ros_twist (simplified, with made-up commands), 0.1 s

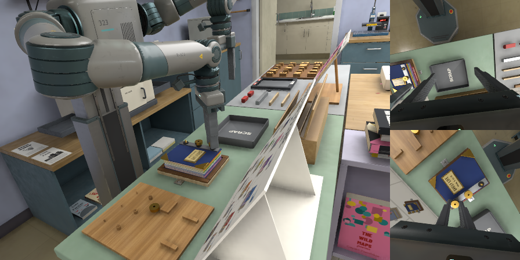R 542 -90 76, 0 0 -100, -73 68 0, 24. L 459 167 191, 0 0 -100, 0 100 0, 121. Camera 891 -651 431, -53 73 -42, 83 54 -11

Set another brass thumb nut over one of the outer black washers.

right_twist: {linear: {x: 0.000, y: 0.000, z: 0.000}, angular: {x: 0.00, y: 0.00, z: -2.08}}
right_gripper: {position: 0.000}
left_twist: {linear: {x: 0.000, y: 0.000, z: 0.000}, angular: {x: 0.00, y: 0.00, z: 0.00}}
left_gripper: {position: 0.121}
